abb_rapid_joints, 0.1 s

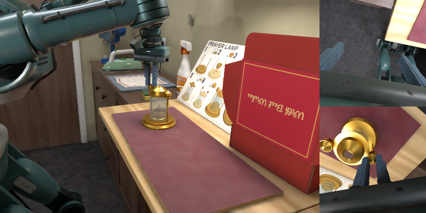R joints 105 6 -101 80 -73 84 25, 462 34 147, -1 0 -100, -72 69 0, 14. L joints 116 70 -84 113 -69 113 -132, 357 322 280, 0 0 -100, 0 -100 0, 110. Torso joints 351. Base. Camera 169 -777 363, 35 87 -33, 93 -37 2
T_ROB_R: MoveAbsJ [104.9,5.9,-101.0,79.6,-73.3,84.0,25.3], vmax, fine, tool0;
T_ROB_R: g_MoveTo 14.0;
T_ROB_L: MoveAbsJ [115.5,69.8,-84.2,113.1,-68.9,113.3,-131.8], vmax, fine, tool0;
T_ROB_L: g_MoveTo 110.0;
Set_torso [350.7];
Set_base [0.0,0.0,0.0];

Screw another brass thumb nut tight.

T_ROB_R: MoveAbsJ [105.7,5.3,-103.6,79.4,-71.8,81.6,54.2], vmax, fine, tool0;
T_ROB_R: g_MoveTo 10.6;
T_ROB_L: MoveAbsJ [115.3,69.7,-84.3,112.8,-69.1,113.2,-132.0], vmax, fine, tool0;
Set_base [-0.1,0.0,0.0];
